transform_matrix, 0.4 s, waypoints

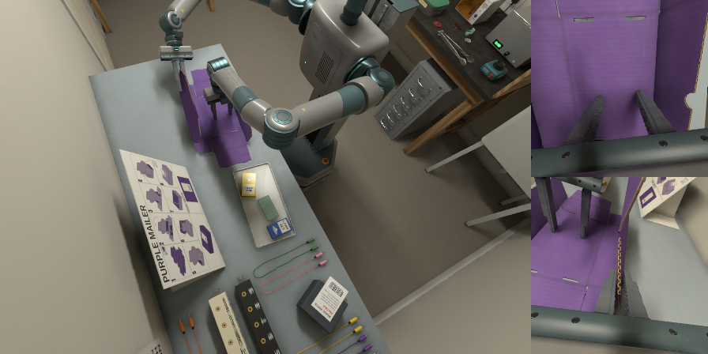R 639 -246 65, 26 76 -59, 96 -19 18, 12. L 534 -85 15, 0 0 -100, -99 10 0, 60. Base. Camera 815 545 960, -28 -27 -92, -85 52 11
right matrix: -0.027 0.964 0.264 0.639 0.617 -0.192 0.763 -0.246 0.786 0.183 -0.590 0.065; gripper: 0.012
left matrix: -0.101 -0.995 0.002 0.534 -0.995 0.101 0.001 -0.085 -0.001 -0.002 -1.000 0.015; gripper: 0.060
base: 0.000 0.000 0.000

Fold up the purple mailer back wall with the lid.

right matrix: -0.022 0.965 0.260 0.640 0.616 -0.192 0.764 -0.246 0.787 0.177 -0.591 0.064; gripper: 0.000
left matrix: -0.098 -0.995 0.006 0.534 -0.995 0.098 0.001 -0.086 -0.001 -0.006 -1.000 -0.002
